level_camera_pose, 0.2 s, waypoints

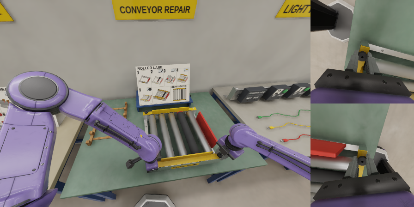R 356 591 218, 0 100 0, 46 0 -89, 25. L -22 590 168, 0 100 0, -22 0 98, 25. Base. Camera 685, 0 69 73, 100 0 0
R589648304500600500546500411025 L495648292500600500478500598025 B500500500

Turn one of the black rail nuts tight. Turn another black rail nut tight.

R589648305500600500488500401013 L494648292500600500536500593013
